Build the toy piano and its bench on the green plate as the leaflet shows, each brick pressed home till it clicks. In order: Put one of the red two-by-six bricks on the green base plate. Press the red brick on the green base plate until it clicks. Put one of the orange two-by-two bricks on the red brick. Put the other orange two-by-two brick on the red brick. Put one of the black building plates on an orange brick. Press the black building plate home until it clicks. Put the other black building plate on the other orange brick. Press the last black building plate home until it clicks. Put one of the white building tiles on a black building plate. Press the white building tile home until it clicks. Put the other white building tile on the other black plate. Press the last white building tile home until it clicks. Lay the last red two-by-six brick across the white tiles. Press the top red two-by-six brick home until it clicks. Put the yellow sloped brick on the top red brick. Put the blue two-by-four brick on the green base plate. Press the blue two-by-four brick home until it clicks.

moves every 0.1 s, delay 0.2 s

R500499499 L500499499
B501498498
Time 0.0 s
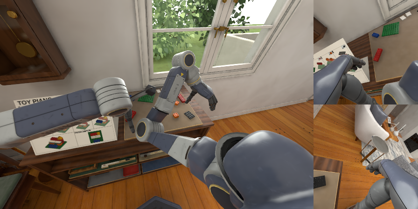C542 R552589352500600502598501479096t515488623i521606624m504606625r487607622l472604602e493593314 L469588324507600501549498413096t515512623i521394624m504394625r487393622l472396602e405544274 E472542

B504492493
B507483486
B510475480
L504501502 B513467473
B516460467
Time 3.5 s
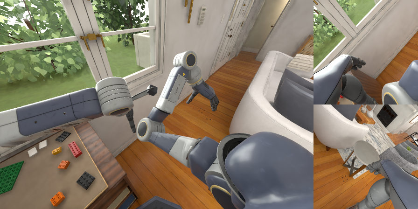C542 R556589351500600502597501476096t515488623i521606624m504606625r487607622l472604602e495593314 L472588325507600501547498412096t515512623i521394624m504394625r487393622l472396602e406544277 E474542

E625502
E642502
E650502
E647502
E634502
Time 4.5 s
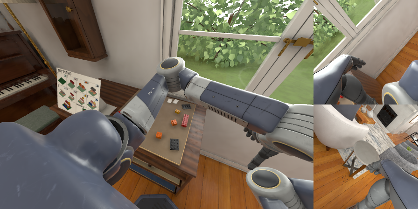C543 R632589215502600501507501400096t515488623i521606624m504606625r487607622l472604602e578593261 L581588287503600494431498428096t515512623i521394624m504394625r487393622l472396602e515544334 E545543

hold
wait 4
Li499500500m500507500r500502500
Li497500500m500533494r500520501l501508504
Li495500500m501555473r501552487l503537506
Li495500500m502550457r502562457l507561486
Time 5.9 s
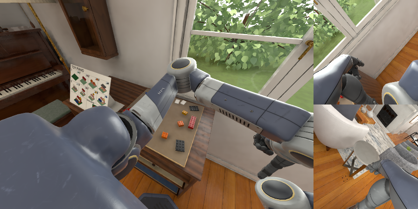C543 R631589208502600501502501400096t515488623i521606624m504606625r487607622l472604602e580593257 L584588283503600493427498431072t515512623i515395624m506456580r490460571l479462571e520544333 E548543

Lm500500497r500500498l500500498
Lr500500498
L498502502500501499500t500494502i500512502r500500498l500499497
L496509507500503498500t500488502i500517502
L493514516499507496500t500489501i500515501
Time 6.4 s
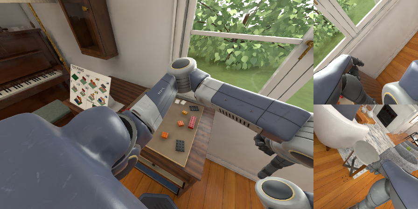C543 R631589208502600501502501400096t515488623i521606624m504606625r487607622l472604602e580593257 L584588283503600493427498431072t515512623i515395624m506456575r490460568l479462562e520544333 E548543

L489517528499512493500t500489500i500511500
L485517538500516490500t500491499i500504500e440526537
L482516543501519490500t500490500i500504500e427528533
L481516545502520492500t500499500e423528523
L482515546503520494500t500490500i501514499m500500498r500500498l501500498e425525513
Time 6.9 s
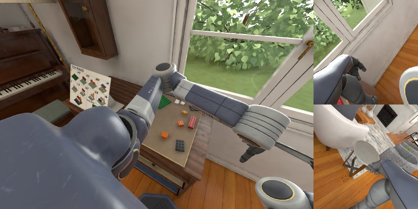C543 R631589208502600501502501400096t515488623i521606624m504606625r487607622l472604602e580593257 L580596294512599492416506445046t515496625i515415626m506456575r490460566l478461560e502553346 E548543

L483515546503520497500t500497500i500502500m501500500r500499500l500500499
L484516546503521500500i500499500r500500501
L485516546502521502500t499500500m500500501r500500501l500500501
L486516546500521504500
L486517546499521506500t500499500
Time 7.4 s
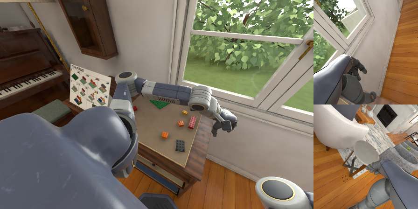C543 R632589208502600501502501400096t515488623i521606624m504606625r487607622l472604602e580592257 L571604320516598490403514482035t515488625i515420625m507456574r490460566l478461559e465565351 E548543

L487519544497521507500
L487521542494520507500
L488524540492519508500e526512501
L489527537490518508500e537507502
L491531532490516506500e541508500
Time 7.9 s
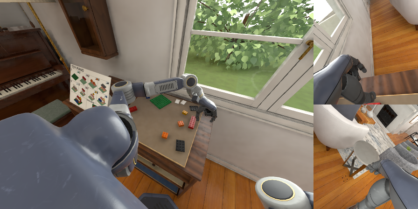C543 R632589208502600501502501400096t515488623i521606624m504606625r487607622l472604602e580592257 L563615345501598480402504520035t515487625i515419625m506456574r490460566l478461560e462576350 E548543

L493532524492512504500e539508498
L495528514496506503500
L497520506499502502500
hold
L499501499
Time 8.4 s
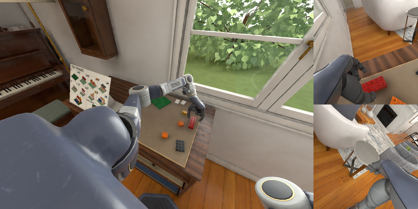C543 R631589208502600501502501400096t515488623i521606624m504606625r487607622l472604602e580593257 L558632360484593466410501543035t515487625i515419625m506456574r490460566l478461560e479580349 E548543

hold
L500500499500500500500
hold
hold
hold
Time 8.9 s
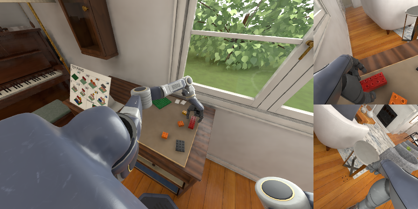C543 R631589208502600501502501400096t515488623i521606624m504606625r487607622l472604602e580593257 L558634360484593466410500544035t515487625i515419625m506456574r490460566l478461560e481581349 E548543

hold
L499498499
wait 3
L499503498t500494500i500507500
L499508497t500488500i500512500
L500511497501499500500i500512500
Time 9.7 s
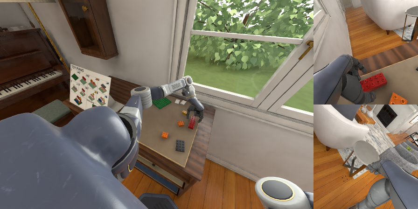C543 R631589208502600501502501400096t515488623i521606624m504606625r487607622l472604602e580593257 L557634360484593466410500544035t515487625i515419625m506456574r490460566l478461560e481581349 E548543

L500510498t500489500i500512500
L499506499t500490500i500505500
L499502499t500500499i500502499
Lt501489497i502514496m500500498r500500498l500500499
Lt502477492i504526491m500500497r500500497l501500497
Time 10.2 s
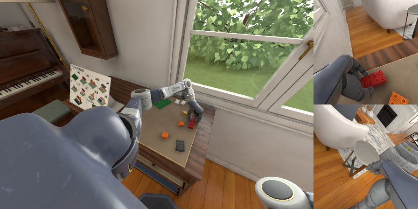C543 R631589208502600501502501400096t515488623i521606624m504606625r487607622l472604602e580593257 L557639360484593466410500543016t515475625i515432626m506456574r490460566l478461560e480584348 E548543

Lt503468487i505533486m500500497r500500497
L499498499m500500497r500500497l501499497
L497491500502497499500t503467487i504532486m500500497r500500497
L495483503505493498500t504468488m500500497r500500497l500500498
L490480507510486497500i504533486m500500497r500500497l500500498e462491503
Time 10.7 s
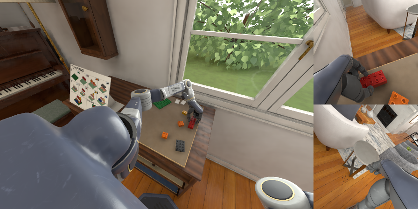C543 R631589208502600501502501400096t515488623i521606624m504606625r487607622l472604602e580593257 L557639360484593467410500543014t515473624i517434625m506456571r490460563l479460557e480584348 E548543

L486481510514480495500e449491500
L482483512515475493500m500500497r500499497l500499498
L481486513515472492500
L481489513515471491500i506532486m500500497l500499498
L482492513514471490500e456495483
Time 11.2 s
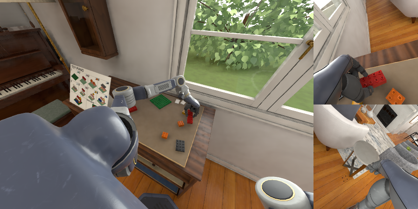C543 R631589208502600501502501400096t515488623i521606624m504606625r487607622l472604602e580592257 L552630365499599483401501513014t515474624i515434625m506456567r490460559l479460554e457580348 E548543

L482493513511471489500m500499498r500499499l500499498
L482494513509471489500
L482496514507471488500
L482496516506470488500r499499499
L480497518504469488500
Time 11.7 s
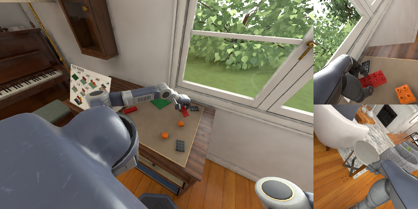C543 R632589208502600501502501400096t515488623i521606624m504606625r487607622l472604602e580593257 L542626375518598512410521461014t515474624i515434625m506455563r490458557l478458551e434580338 E548543

L480497519503468487500
L479499519500468487500
L479501519498469487500
L479502520495469488500e525533482
L479503520493469488500e526522493
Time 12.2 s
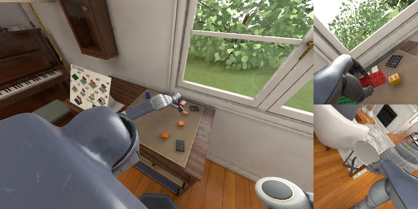C543 R632589208502600501502501400096t515488623i521606624m504606625r487607622l472604602e580593257 L532624385528590532454542422014t515474624i515434625m506455563r490458556l478458551e434608320 E548543

L479504520491469489500e525514501
L479505521488470489500e525506509
L480507521486470489500e523499516
L481508520485471490500e522494521
L482510518485473492500e520491522
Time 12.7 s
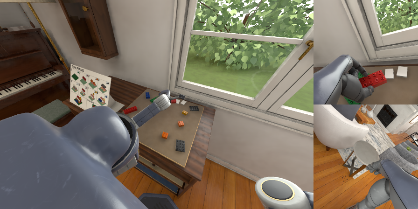C543 R632589208502600501502501400096t515488623i521606624m504606625r487607622l472604602e580593257 L521625397530589536515532407014t515474624i515434625m506455563r490458556l478458551e446620317 E548543

L484512516485476493500e518490520
L488513511489483495500e513493513
L493513506494490497500
L497508502497495499500
L499502500
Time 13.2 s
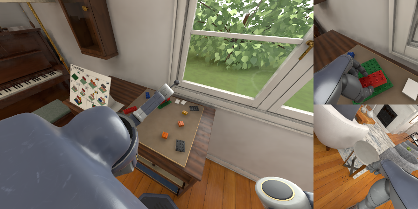C543 R632589208502600501502501400096t515488623i521606624m504606625r487607622l472604602e580593257 L512632406529592525560503420014t515474624i515434625m506455563r490458556l478458551e456616326 E548543

hold
hold
L501501499
L501504499501501499500
L501504499
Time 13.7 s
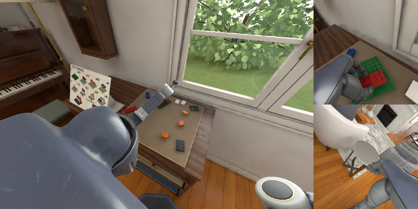C543 R632589208502600501502501400096t515488623i521606624m504606625r487607622l472604602e580593257 L511634407529593524563500423014t515474624i515434625m506455563r490458556l478458551e457616326 E548543

L500503499
L499502498
L498501497
L500500497
L502500498
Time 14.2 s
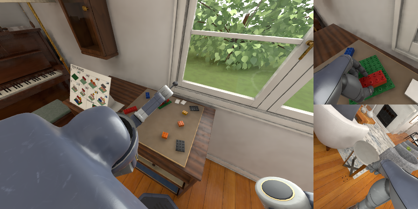C543 R632589208502600501502501400096t515488623i521606624m504606625r487607622l472604602e580593257 L511636407530592524563500422014t515474624i515434625m506455563r490458556l478458551e457617325 E548543

L502500500
L501500502
L500500502
L498500501
L498500499
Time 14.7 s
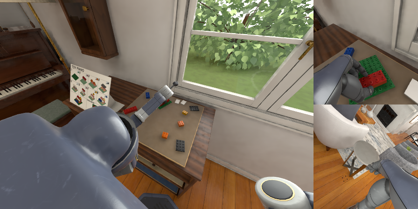C543 R632589208502600501502501400096t515488623i521606624m504606625r487607622l472604602e580593257 L512636407530592524563500422014t515474624i515434625m506455563r490458556l478458551e457617325 E548543

L499500498
L500502498
L500505498
L500507498499500500500
L500509498498500500500
hold
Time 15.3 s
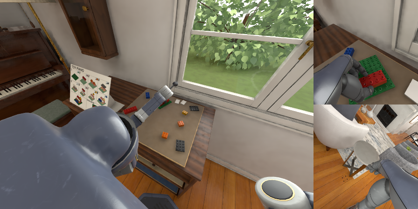C543 R632589208502600501502501400096t515488623i521606624m504606625r487607622l472604602e580593257 L511637408530592525563500422014t516474624i515434625m506455563r490458556l478458551e457617325 E548543

hold
L500505498
L500501498500500500500
L500501498
L500501498
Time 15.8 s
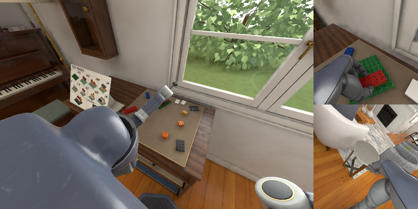C543 R632589208502600501502501400096t515488623i521606624m504606625r487607622l472604602e580593257 L511637408530592524563500422014t516474624i516434625m506455563r490458556l478458551e457617325 E548543

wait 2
L500500499t501475492i504525491
L500499499t500491498i501509498
Lt500501500i499499500
L500498499t500502500i499498500
Lt500503500i500497500
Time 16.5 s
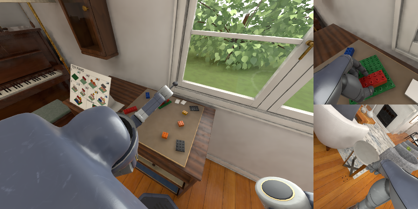C543 R632589208502600501502501400096t515488623i521606624m504606625r487607622l472604602e580593257 L511636407530592524563500422016t516475624i516433626m506455563r490458556l478458551e457617325 E548543

L500497499t500504500i500497500
L499490499499500501500t500509500i500491500m500501505r500500503l500502504e499492508
L499483501498500503500t500507500i500493500m500502507r500501504l500501503
L496485506494500508500m500502508r500502507l501502506
L494491510489500514500t499501500m500500506r500501504l501500503
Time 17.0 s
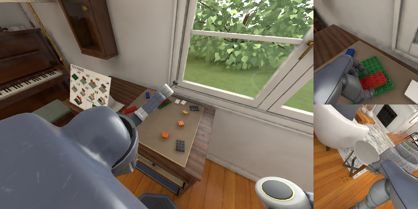C543 R632589208502600501502501400096t515488623i521606624m504606625r487607622l472604602e580593257 L511634407529593523563500422026t516482624i515425626m506456566r490458558l478459552e457616326 E548543

L494496512487500516500m500499504r500500504l500500503
L494500511488500515500t499499500i499500500r500500502l500500502
L495503508491500511500t500499500r500500502
L497504505494500507500m500500501r500500502
L498505501497500504500l501500501
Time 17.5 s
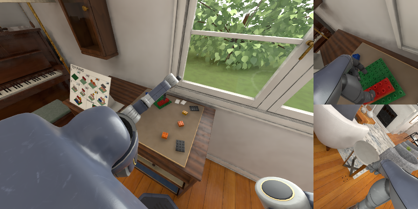C543 R632589208502600501502501400096t515488623i521606624m504606625r487607622l472604602e580593257 L507632412505600504563500422029t515484624i515423626m506456573r490459564l478460558e463603338 E548543

L499506499r500501501
L500509498500500501500
L500511497l500501501
L499516497500500502500e500503498
L499520497
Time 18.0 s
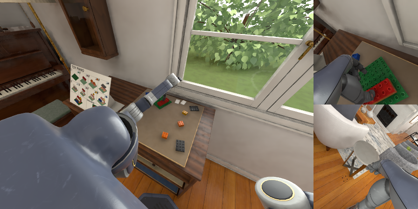C543 R632589208502600501502501400096t515488623i521606624m504606625r487607622l472604602e580593257 L507634414500600499563500422029t515483624i515423626m506456574r490460566l479460559e467601341 E548543

L498523498499499503500
L498527497t500501501
L498528497t500501502
L498528497
L497526498t500505503
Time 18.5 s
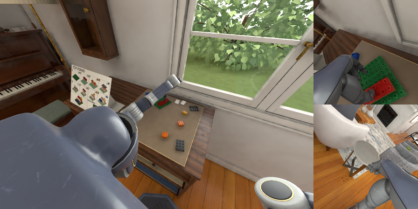C543 R632590209502600501502501400096t515488623i521606624m504606625r487607622l472604602e580593259 L507635415499600499563500422026t515481623i515423626m506456574r490460566l478461560e467601343 E548543

L495525500500499504500t501507503
L495519500500499503500
L497513499500500502500t501506502
L499506499501500501500t500506501
L499500499
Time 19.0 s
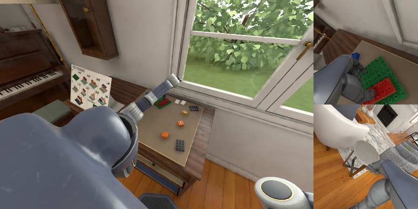C543 R632589209502600501502501400096t515488623i521606624m504606625r487607622l472604602e580593258 L506635415500600498563499422028t515482625i515423626m506456574r490460566l478461560e467601342 E548543

L499494499502500501500
L500490498
Lt500499499
Lt500497499
L499499499500500500500
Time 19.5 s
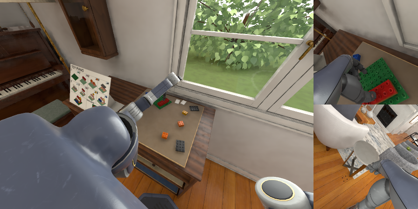C543 R632589208502600501502501400096t515488623i521606624m504606625r487607622l472604602e580593257 L506632413500600499563500422033t515487626i515423626m506456574r490460566l478461560e466600341 E548543

hold
L500498498t500503500i501496500
L502491495502501499500
L504485490504502497500i500497500
L508484480508504494500e486511492
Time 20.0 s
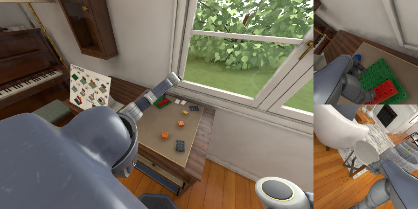C543 R632589208502600501502501400096t515488623i521606624m504606625r487607622l472604602e580593257 L506632413500600500563500422032t515486625i515421626m506456574r490460566l478461560e466600341 E548543

L512486470512506491500e481520484
L516490462513508488500e482527476
L519493458513509487500e485530471
L520497455511510487500e488530468
L521500455508510488500e492528467
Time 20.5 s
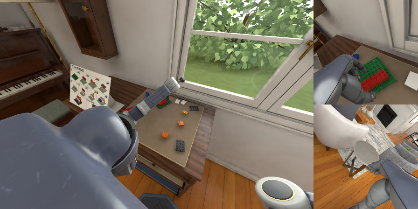C543 R632589208502600501502501400096t515488623i521606624m504606625r487607622l472604602e580592257 L514624399517597518554506416035t515487625i515419626m506456574r490460566l478461560e459608334 E548543

L522502455505511489500e495524467
L522504454503511491500e498521468
L522507455500511493500e500518471
L522510456497512495500e502515475
L521512460496511497500e503512478
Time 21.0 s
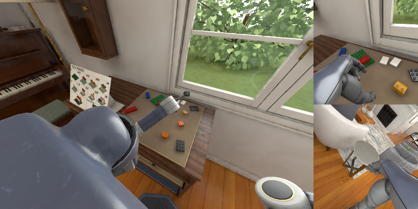C543 R632589208502600501502501400096t515488623i521606624m504606625r487607622l472604602e580593257 L527625375541588524538507408035t515487625i515419626m506456574r490460566l478461560e454623315 E548543

L518514466496509498500e503510482
L512516477497506499500
L506514487498504500500
L502508494
hold
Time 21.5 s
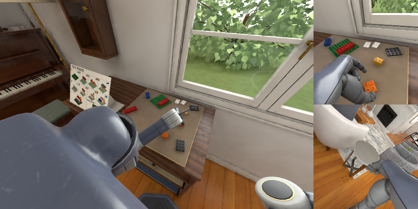C543 R632589208502600501502501400096t515488623i521606624m504606625r487607622l472604602e580593257 L537632357548587512523500403035t515487625i515419626m506456574r490460566l478461560e456630303 E548543

hold
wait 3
L498501500
hold
hold
hold
